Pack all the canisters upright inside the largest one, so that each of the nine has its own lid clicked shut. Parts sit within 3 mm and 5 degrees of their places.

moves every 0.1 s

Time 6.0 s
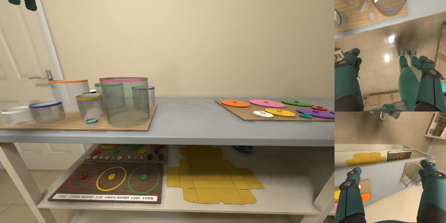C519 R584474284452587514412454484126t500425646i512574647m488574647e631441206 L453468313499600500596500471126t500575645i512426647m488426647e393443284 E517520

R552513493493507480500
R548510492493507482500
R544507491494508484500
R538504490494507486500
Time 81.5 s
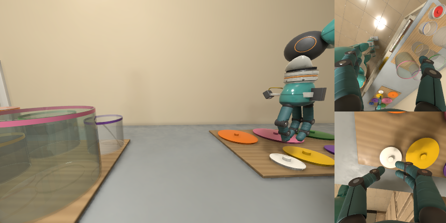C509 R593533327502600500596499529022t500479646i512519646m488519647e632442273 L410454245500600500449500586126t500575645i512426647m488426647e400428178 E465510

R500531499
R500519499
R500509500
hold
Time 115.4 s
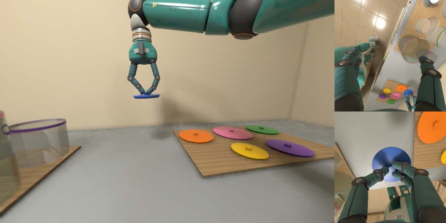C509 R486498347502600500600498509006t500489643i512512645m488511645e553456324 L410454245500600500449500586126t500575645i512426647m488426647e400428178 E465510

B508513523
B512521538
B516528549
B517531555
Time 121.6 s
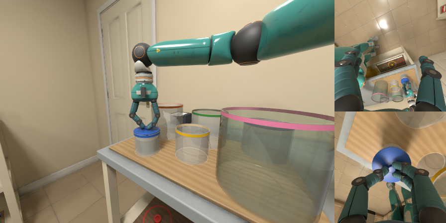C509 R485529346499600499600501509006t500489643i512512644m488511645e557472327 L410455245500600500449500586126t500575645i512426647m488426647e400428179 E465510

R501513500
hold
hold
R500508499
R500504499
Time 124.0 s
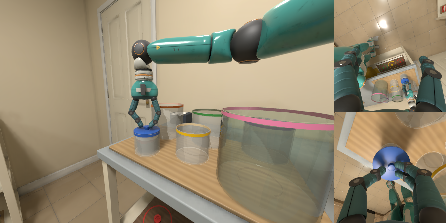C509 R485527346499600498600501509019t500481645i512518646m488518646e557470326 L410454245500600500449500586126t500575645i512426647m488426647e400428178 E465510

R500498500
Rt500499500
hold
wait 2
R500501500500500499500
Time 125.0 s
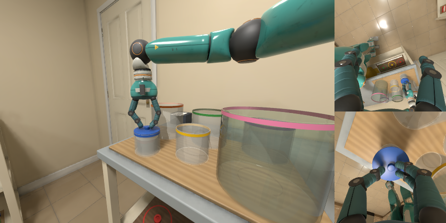C509 R485527346502600500600498508022t500480646i512519647m488519647e556470326 L410454245500600500449500586126t500575645i512426647m488426647e400428178 E465510

R500505500
R500505500
hold
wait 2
Rt500504500i500495500m500495500
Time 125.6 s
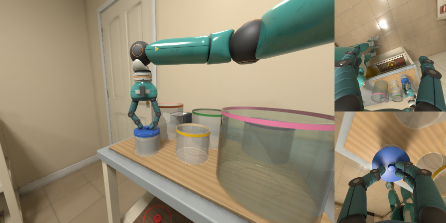C509 R485528346501600500600499508021t500481645i512519647m488519647e557471326 L410455245500600500449500586126t500575645i512426647m488426647e400428178 E465510

hold
Rt500504500i500495500m500495500
Rt500505500i500498500m500495500
Rt500505500i500500499m500494500
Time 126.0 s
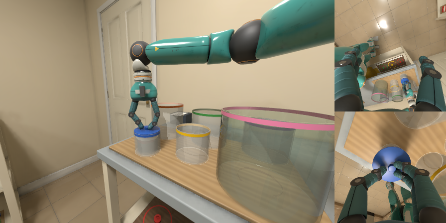C509 R485528346501600500600499508014t500484645i512515647m488514647e557471326 L410455245500600500449500586126t500575645i512426647m488426647e400428178 E465510

Rt500505500m500500499
Rt500505500
Rt500505500m500501499
Rt500506500
Rt500501499
Rt500508496i500493498m500493498
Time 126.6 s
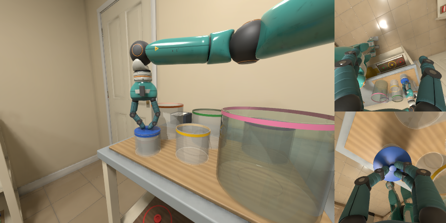C509 R485528345501600500600499509010t500489646i512517646m488515647e557471326 L410455245500600500449500586126t500575645i512426647m488426647e400428178 E465510

Rt500515492i500487496m500486495
Rt500520489i500483494m500483493
Ri500485494
R501500500t500520490
R501498500t500519490
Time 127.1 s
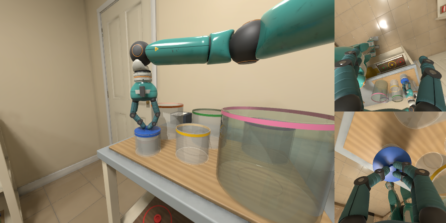C509 R485528345502600500600498508005t500491645i512514646m488512646e557471326 L410454245500600500449500586126t500575645i512426647m488426647e400428178 E465510

R501492500
R500483500
R502473500
R507464499
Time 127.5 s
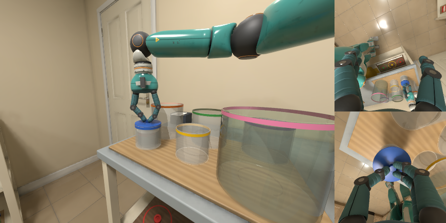C509 R486520345501600500600498508005t500491644i512514646m488512646e557468326 L410454245500600500449500586126t500575645i512426647m488426647e400428178 E465510

R512457498
R515453498
R518457497
R522466496499500499500
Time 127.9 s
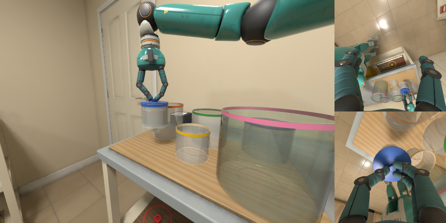C509 R492503344501600500600499509005t500491644i512514646m488512646e562459325 L410454245500600500449500586126t500575645i512426647m488426647e400428178 E465510

R529477495
R539488493
R546497491
R547501489e547495490
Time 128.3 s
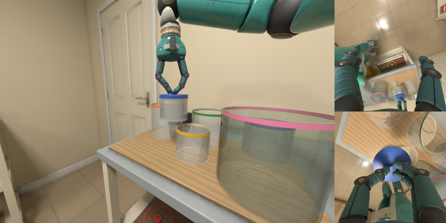C509 R508497341502600500600498509005t500491644i512514646m488512646e577456323 L410454245500600500449500586126t500575645i512426647m488426647e400428178 E465510

R541503489
R533505491
R523507494
R513508497
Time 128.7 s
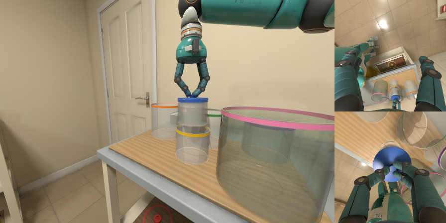C509 R523500338502600500600498508005t500491644i512514646m488512646e592455319 L410455245500600500449500586126t500575645i512426647m488426647e400428178 E465510

R506506499
hold
R501500500
hold
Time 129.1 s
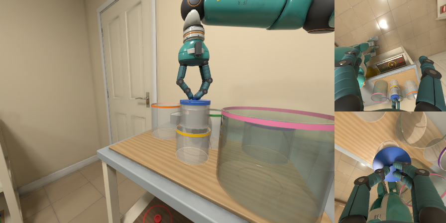C509 R525502337502600500600498509005t500491644i512514646m488512646e594456318 L410454245500600500449500586126t500575645i512426647m488426647e400428178 E465510

hold
hold
Rt500518491i500485493m500485493
hold
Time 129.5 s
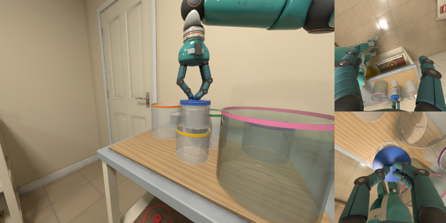C509 R525502337502600500600498509005t500491645i512514646m488512646e594456318 L410454245500600500449500586126t500575645i512426647m488426647e400428178 E465510

hold
R498497499
R496495499501500500500
hold
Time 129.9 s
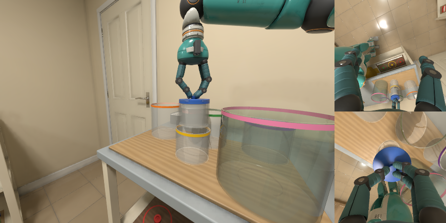C509 R524501337502600500600498508005t500491645i512514646m488512646e593455318 L410454245500600500449500586126t500575645i512426647m488426647e400428178 E465510

R498498500501500499500
hold
hold
hold
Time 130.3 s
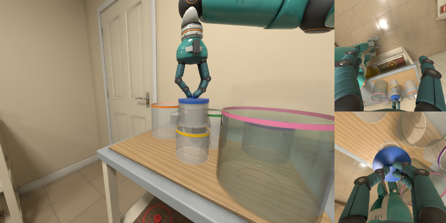C509 R523500337503600501600497508005t500491645i512514646m488512646e593455319 L410455245500600500449500586126t500575645i512426647m488426647e400428178 E465510

hold
hold
hold
hold
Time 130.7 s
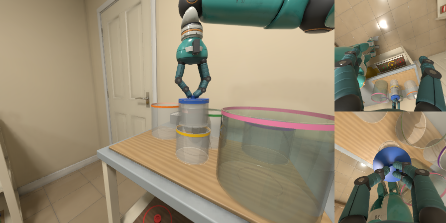C509 R523500337503600501600497508005t500491645i512514646m488512646e593455319 L410455245500600500449500586126t500575645i512426647m488426647e400428178 E465510

R501500499500500501500
R501501499500500502500
R501503499
R500504499500500501500
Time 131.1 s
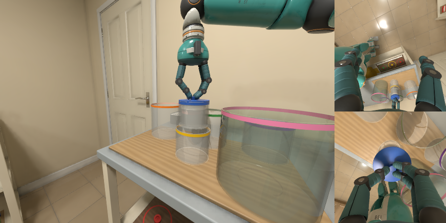C509 R524502337501600501600499509005t500491645i512514646m488512646e594456318 L410455245500600500449500586126t500575645i512426647m488426647e400428178 E465510

R500508500
R500512500
R501520500
R500526500
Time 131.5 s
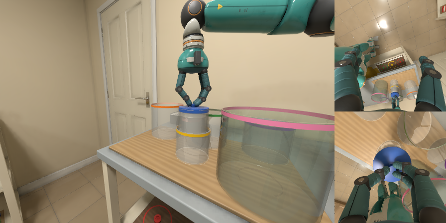C509 R524509337501600501600499508005t500491645i512514646m488512646e595458318 L410455245500600500449500586126t500575645i512426647m488426647e400428178 E465510

R500530500
R500531499
R501528499
R500523499
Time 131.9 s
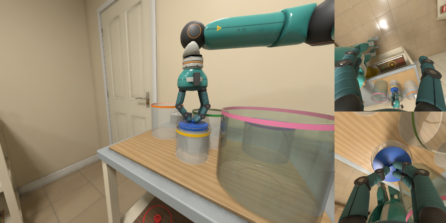C509 R524521337501600501600499508005t500491645i512514646m488512646e596462319 L410455245500600500449500586126t500575645i512426647m488426647e400428178 E465510

R500516500
R500509500
R500504500
R500501500
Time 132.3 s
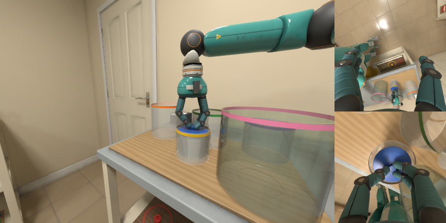C509 R524525337501600501600499508005t500491645i512514646m488512646e596464319 L410454245500600500449500586126t500575645i512426647m488426647e400428178 E465510

R500500500
hold
hold
hold
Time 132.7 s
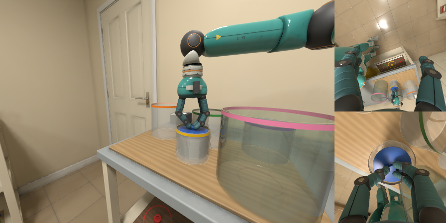C509 R524525337501600501600499508005t500491645i512514646m488512646e596464319 L410455245500600500449500586126t500575645i512426647m488426647e400428178 E465510

hold
hold
hold
hold
R500500502
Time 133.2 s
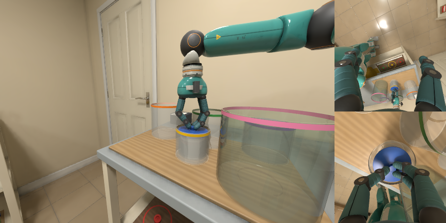C509 R524525337501600501600499508005t500491645i512514646m488512646e596464319 L410455245500600500449500586126t500575645i512426647m488426647e400428178 E465510

R501502502
R501503501
R500503500
R500502500
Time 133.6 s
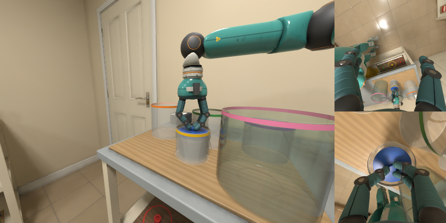C509 R524526337501600501600499508005t500491645i512514646m488512646e596465319 L410455245500600500449500586126t500575645i512426647m488426647e400428178 E465510

R500501500
hold
hold
hold
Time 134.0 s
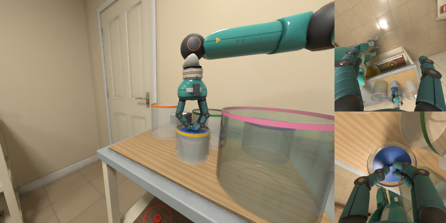C509 R524527337501600501600499508005t500491645i512514646m488512646e596465319 L410455245500600500449500586126t500575645i512426647m488426647e400428178 E465510

hold
hold
hold
R500500500t500509496i500492497m500492497
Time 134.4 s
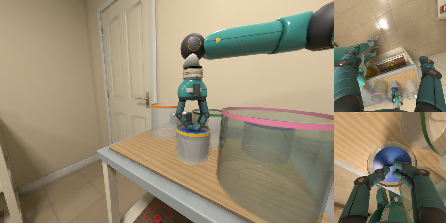C509 R524527337501600501600499508005t500491645i512514646m488512646e596465319 L410455245500600500449500586126t500575645i512426647m488426647e400428178 E465510

Rt500499500i500499500m500499500
Rt500499500i500501500m500502500
Rt500498500i500503500m500503500
Rt500497500i500504500m500504500
hold
Ri500503500m500503500
Rt500496500i500501500m500501500
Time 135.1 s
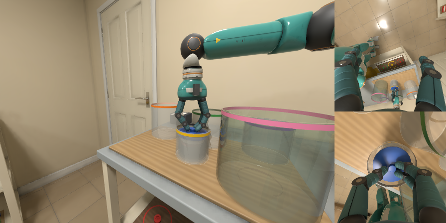C509 R524527337501600501600499508014t500486645i512518646m488517646e596465319 L410455245500600500449500586126t500575645i512426647m488426647e400428178 E465510

Rt500496500i500499500
hold
R500499500t500498500e501495499
R500497500m500501500
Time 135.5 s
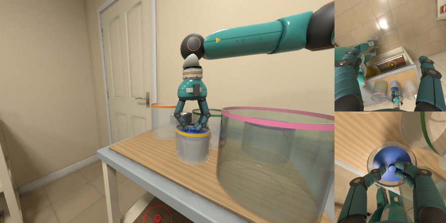C509 R524527337501600501600499508019t500482645i512518646m488517646e596464319 L410455245500600500449500586126t500575645i512426647m488426647e400428178 E465510

R500490500t500499500
R500482500
R500471500
R500460500
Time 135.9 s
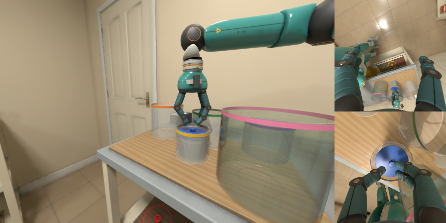C509 R524521337501600501600499508020t500481645i512518646m488518646e596461319 L410455245500600500449500586126t500575645i512426647m488426647e400428178 E465510

R499456500
R500459500
R500467500
R500477501
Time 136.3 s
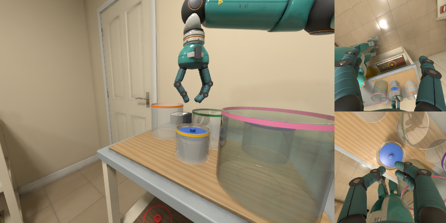C509 R524502337501600501600499508020t500481645i512518646m488518646e595456318 L410455245500600500449500586126t500575645i512426647m488426647e400428178 E465510

R499487500
R500495500
hold
hold
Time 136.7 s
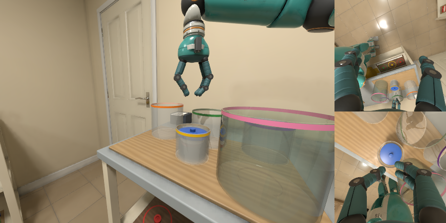C509 R524499337501600501600499509020t500481645i512518646m488518646e594455318 L410455245500600500449500586126t500575645i512426647m488426647e400428178 E465510

hold
Ri500501500
Rt500492503i500508503m500508503
Rt500478505i500525505m500525505
Rt500455503i500544503m500542503
Rt500455498i500547498m500543498
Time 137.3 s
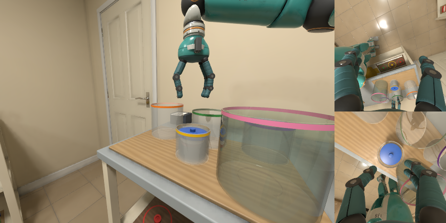C509 R524499337501600501600499508081t500450651i512548652m488548652e594455318 L410455245500600500449500586126t500575645i512426647m488426647e400428178 E465510

Rt500464494i500534495m500533495
Rt500482495m500519495
Rm500509498
Rm500504499
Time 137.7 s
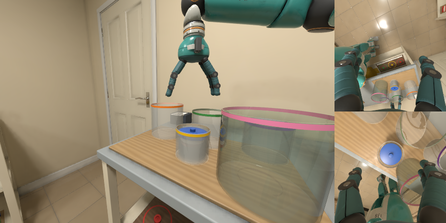C509 R524499337501600501600499508126t500425646i512573647m488573647e594455318 L410455245500600500449500586126t500575645i512426647m488426647e400428178 E465510

R501500500t500504500i500496500m500496500
R507501502t500513500i500488500m500488500
R517503505i500488500m500488500
R531505508500500499500t500510500i500489500m500489500
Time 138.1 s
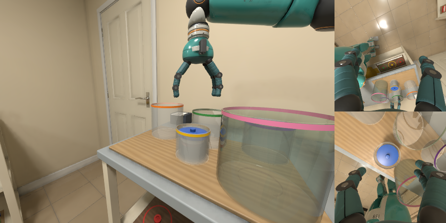C509 R527500338501600501600499508110t500435646i512563647m488563647e597455317 L410455245500600500449500586126t500575645i512426647m488426647e400428178 E465510

R543507511t500507500i500489500m500489500
R553509511500500499500t500506500i500489500m500489500
R559511510t500505500i500489500m500489500
R561512506499500499500t500506499i500489497m500489498
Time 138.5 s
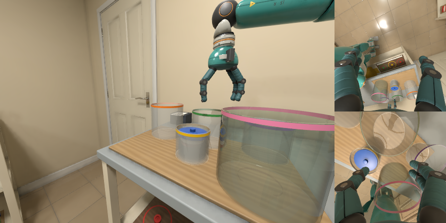C509 R552504344502600501600498508088t500444646i512549647m488549647e612454307 L410455245500600500449500586126t500575645i512426647m488426647e400428178 E465510

R562513502499500498500t500507499i500489493m500489493
R561515497t500508500i500488488m500488489
R560516493t500509499i500488487m500488486
R558517489500500499500t500509495i500489490m500489490e523487459
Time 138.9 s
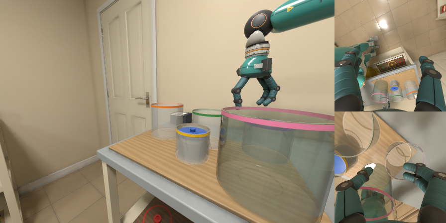C509 R578511342504600501600496508062t500454645i512533634m488533634e626448290 L410455245500600500449500586126t500575645i512426647m488426647e400428178 E465510

R555517487t500509491i500489495m500490494e519490461
R546515487t500510488i500490498m500490498
R537512488t500512488i500494499m500494499
R525509491t500510492i500495500m500495500
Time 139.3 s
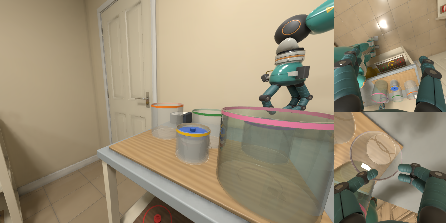C509 R595516337505600501600495508041t500466633i512523631m488524631e632444275 L410454245500600500449500586126t500575645i512426647m488426647e400428178 E465510

R516507494t500508496i500497500m500496500
R508503498t500506499m500497500
Rt500505500
R500500500
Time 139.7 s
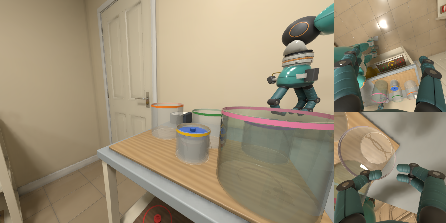C509 R600518336505600501600495508028t500475629i512520631m488520631e633443272 L410454245500600500449500586126t500575645i512426647m488426647e400428178 E465510

Rt500506498i500497498m500497498
Rt500501500i500499500m500499500 B499500499
Rt500504498i500496498m500496498 B494496490
Rt500501501i500501501m500501501 B484491474
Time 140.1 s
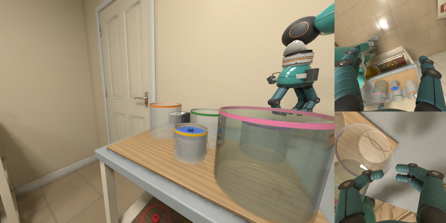C509 R600518336505600501600495508023t500478628i512519630m488518630e634443272 L410454245500600500449500586126t500575645i512426647m488426647e400428178 E465510

B473485457
B464481444
B459478436
Rm500501500 B458478435
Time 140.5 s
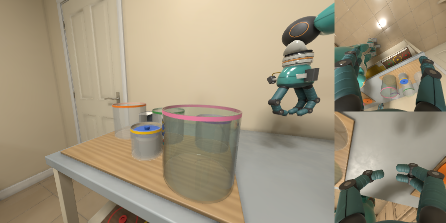C509 R600518336505600501600495508023t500479629i512519631m488519631e628443276 L410454245500600500450500586126t500575645i512426647m488426647e398428176 E465510

B462480440
B469484450
B479489466
B490494484
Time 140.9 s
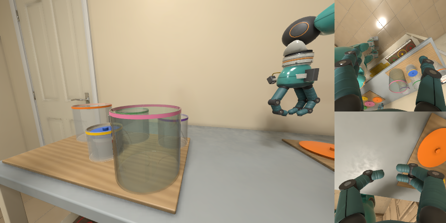C509 R600518336504600501600496508023t500479629i512520631m488520631e631443274 L410454245499600500449499586126t500575645i512426647m488426647e399428178 E465510

B495496490
B493491483
B485483468
B477476455
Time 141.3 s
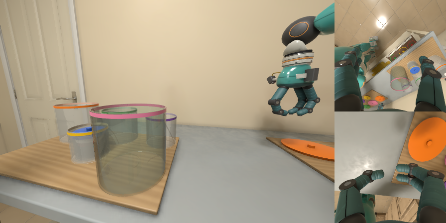C509 R600518336505600501599495508023t500479629i512520631m488520631e631442274 L409455245500600500449500586126t500575645i512426647m488426647e399428176 E465510

R506501499 B471472445
B469470442
B469470441
B472472446
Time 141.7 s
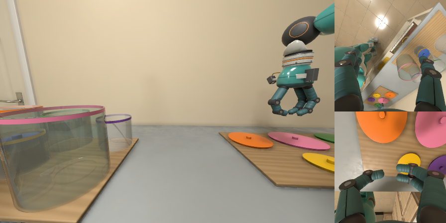C509 R600518336505600501600495508023t500479629i512520631m488520631e629443275 L410454245500600500449500586126t500575645i512426647m488426647e398428176 E465510

B477477454
B483483466
B491490481
hold
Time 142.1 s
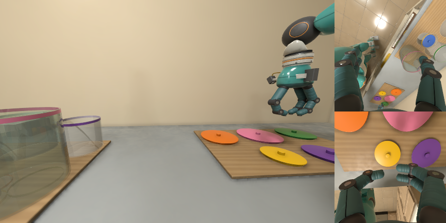C509 R600518336504600501600496508023t500479629i512520631m488520631e632443273 L410454245499600500449500586126t500575645i512426647m488426647e399428178 E465510

hold
hold
hold
hold
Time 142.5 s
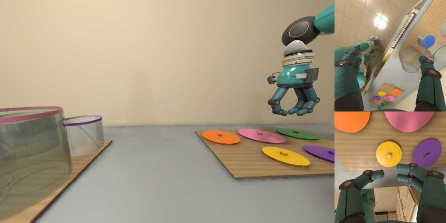C509 R600518336505600501600495508023t500479629i512520631m488520631e633443272 L410454245500600500449500586126t500575645i512426647m488426647e400428178 E465510

hold
hold
hold
hold
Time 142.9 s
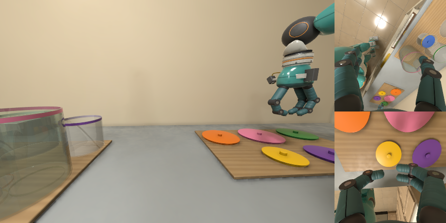C509 R600518336505600501600495508023t500479629i512520631m488520631e633443272 L410454245500600500449500586126t500575645i512426647m488426647e400428178 E465510

hold
R500509500
R500521499
R499536499
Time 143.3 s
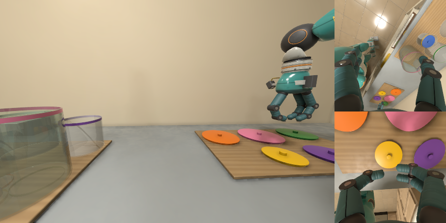C509 R600524336505600501600495508023t500479629i512520631m488520631e633443273 L410454245500600500449500586126t500575645i512426647m488426647e400428178 E465510

R499546499
R500548499
R500543499
R500531499
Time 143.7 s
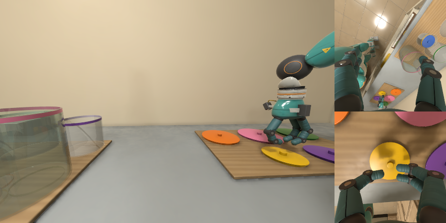C509 R599543335505600500600495508023t500479629i512520631m488520631e630445281 L410454245500600500449500586126t500575645i512426647m488426647e400428178 E465510

R500520499
R500509500
R500503500
hold
R500500500
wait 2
